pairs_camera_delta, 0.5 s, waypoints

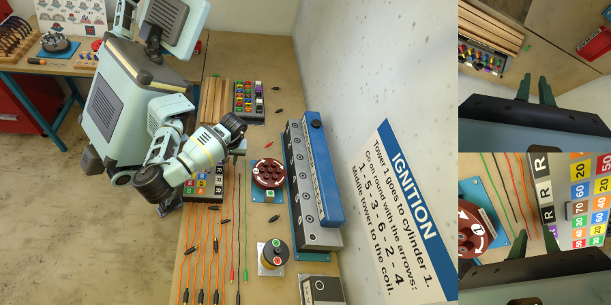R 0 35 990, -7 59 81, -100 -7 -4, 32. L -171 -604 1218, 37 46 81, -24 -80 56, 18. Base. Camera 912, 6 -58 -81

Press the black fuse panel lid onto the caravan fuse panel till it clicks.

R: position x=-27 y=+3 z=-4 rotation rx=+0.0 ry=+0.3 rz=+0.4 | L: position x=-1 y=+0 z=+0 | base forward=+0 left=+0 turn_left=+0.0
